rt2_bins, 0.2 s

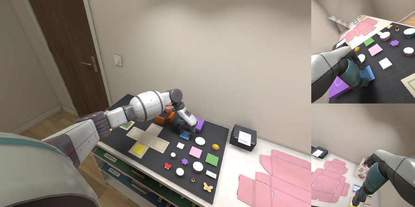R 632 -441 534, 0 0 -100, 100 0 0, 119, tips 21 -14 152, 30 130 154, 6 130 155. L 725 288 43, 0 0 -100, -17 99 0, 18, tips 21 -31 153, 23 -85 155, 9 -54 82. Base. Head 39 37. Camera 142 55 722, 62 51 -60, 63 -77 0

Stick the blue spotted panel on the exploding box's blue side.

0 128 128 128 128 128 128 0 128 128 128 128 128 128 128 128 128 119 141 131 128 128 128 247 128 128 128 128 128 128 128 127 127 128 128 128 128 128
